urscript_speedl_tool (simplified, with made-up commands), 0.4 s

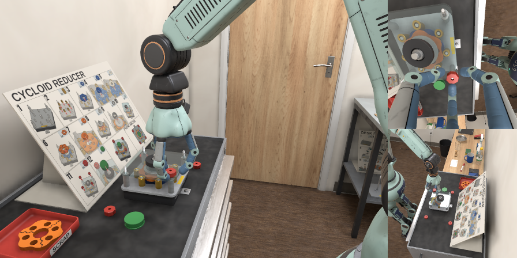R -52 328 577, 0 100 -1, 64 -1 -77, 34, tips 0 -25 146, 22 13 146, -22 12 146. Base. Camera 1380, 0 37 93, 100 0 0

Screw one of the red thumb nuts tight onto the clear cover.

speedl(in_tool([0.000, 0.000, 0.000, 0.00, 0.00, 0.00]), a=5)
rq_move(211)
set_thumb([0.000, 0.011, 0.001])
set_index([-0.010, -0.004, -0.001])
set_middle([0.010, -0.005, 0.000])
set_base([0.000, 0.000, 0.000])
